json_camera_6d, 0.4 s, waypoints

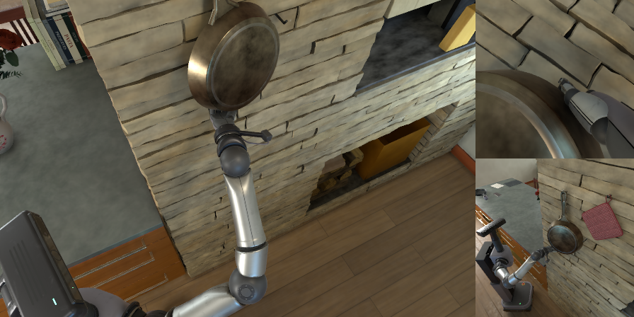R -37 -176 873, -5 -99 -9, -34 -6 94, 0, tips 46 84 65, 18 38 59, 4 31 56, -10 37 57. Camera 2170, 0 -55 -84
{"arm": {"position": [-0.037, -0.176, 0.873], "rotation": [0.940, -0.081, 0.330, -0.336, -0.065, 0.940], "gripper": 0.000, "thumb": [0.046, 0.084, 0.065], "index": [0.018, 0.038, 0.059], "middle": [0.004, 0.031, 0.056], "ring": [-0.010, 0.037, 0.057]}}

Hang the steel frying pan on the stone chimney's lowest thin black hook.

{"arm": {"position": [-0.039, -0.171, 0.875], "rotation": [0.928, -0.099, 0.359, -0.364, -0.046, 0.930], "gripper": 0.000, "thumb": [0.046, 0.084, 0.065], "index": [0.019, 0.038, 0.055], "middle": [0.004, 0.031, 0.052], "ring": [-0.010, 0.036, 0.053]}}
